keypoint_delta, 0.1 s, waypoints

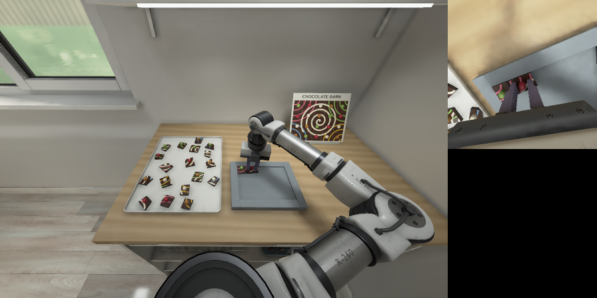R 121 490 427, -1 100 0, 98 1 -18, 21. Base. Head -8 42. Camera 534, 0 67 74, 100 0 0

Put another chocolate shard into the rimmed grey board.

R499499500497501501506501499 B500500500 E502500
